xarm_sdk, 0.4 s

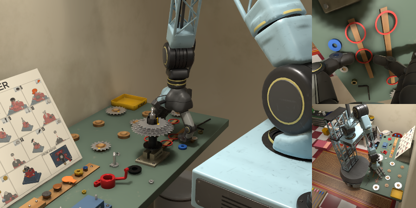R 556 -222 13, 3 -1 -100, 98 -17 3, 40, tips 0 -34 158, 30 119 162, 0 30 160, -30 119 162. Camera -206 791 618, 60 -72 -36, -77 -64 0
arm.set_servo_cartesian([555.9, -222.5, 13.3, 178.0, 0.0, 80.0])
arm.set_gripper_position(225)
arm.move_thumb(0.0, -33.6, 158.3)
arm.move_index(30.3, 119.2, 161.9)
arm.move_middle(0.0, 30.0, 159.8)
arm.move_ring(-30.3, 119.1, 161.9)

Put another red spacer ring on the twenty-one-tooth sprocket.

arm.set_servo_cartesian([556.3, -222.3, 10.8, 178.0, 0.0, 80.0])
arm.set_gripper_position(159)
arm.move_thumb(0.0, -26.7, 157.7)
arm.move_index(30.3, 124.8, 157.2)
arm.move_middle(0.0, 24.3, 160.0)
arm.move_ring(-30.3, 124.8, 157.3)
